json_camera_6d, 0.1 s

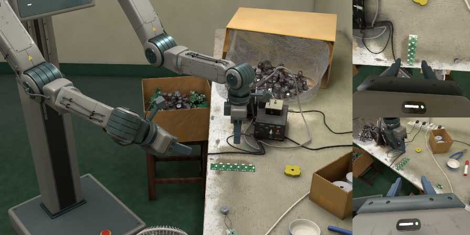R 10 76 1233, 66 28 69, 58 39 -71, 53. L 197 56 1462, 2 87 49, -11 49 -86, 56. Camera 1654, -2 -87 -49
{"right": {"position": [0.010, 0.076, 1.233], "rotation": [0.474, -0.875, -0.096, 0.579, 0.392, -0.715], "gripper": 0.053}, "left": {"position": [0.197, 0.056, 1.462], "rotation": [0.994, 0.035, -0.104, -0.107, 0.493, -0.863], "gripper": 0.056}}

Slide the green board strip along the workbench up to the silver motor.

{"right": {"position": [0.011, 0.097, 1.245], "rotation": [0.474, -0.875, -0.096, 0.579, 0.392, -0.715], "gripper": 0.053}, "left": {"position": [0.197, 0.078, 1.474], "rotation": [0.994, 0.036, -0.103, -0.107, 0.494, -0.863], "gripper": 0.056}}
